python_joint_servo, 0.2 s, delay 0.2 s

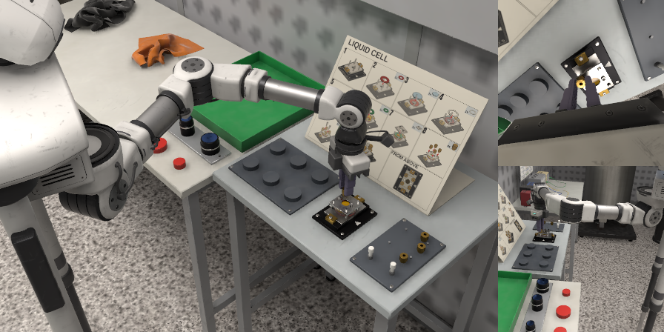R joints -42 96 92 92 85 88 137, 791 -34 70, 0 1 -100, -10 -99 -1, 16. Torso joints 592. Base. Camera 188 -878 1006, 30 70 -64, 91 -42 -4
arm.servo_j([-0.735, 1.668, 1.611, 1.599, 1.481, 1.532, 2.384])
arm.gripper.move(0.016)
torso.move(0.592)
base.move(0.000, 0.000, 0.000)

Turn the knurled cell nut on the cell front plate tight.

arm.servo_j([-0.734, 1.668, 1.611, 1.600, 1.480, 1.532, 2.383])
arm.gripper.move(0.027)
